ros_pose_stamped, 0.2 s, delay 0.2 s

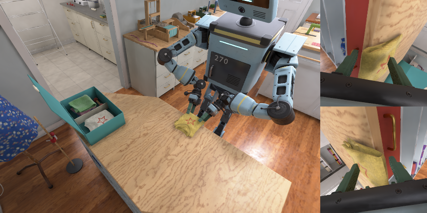R 385 -45 22, 74 25 -63, -65 0 -76, 66. L 387 53 20, 74 -23 -63, 64 -2 77, 66. Base. Camera 1068 321 818, -52 -49 -70, -69 72 0
right_pose: {position: {x: 0.3845, y: -0.0452, z: 0.0221}, orientation: {x: -0.674, y: 0.600, z: -0.214, w: 0.374}}
right_gripper: {position: 0.0657}
left_pose: {position: {x: 0.3875, y: 0.0531, z: 0.0201}, orientation: {x: 0.677, y: 0.597, z: 0.224, w: 0.369}}
left_gripper: {position: 0.0660}
base: {forward: 0.0000, left: 0.0000, turn_left: 0.000}

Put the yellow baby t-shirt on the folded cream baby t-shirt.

right_pose: {position: {x: 0.3886, y: -0.0490, z: 0.0220}, orientation: {x: -0.674, y: 0.600, z: -0.214, w: 0.374}}
left_pose: {position: {x: 0.3913, y: 0.0495, z: 0.0201}, orientation: {x: 0.677, y: 0.597, z: 0.224, w: 0.369}}
base: {forward: 0.0002, left: 0.0000, turn_left: 0.000}
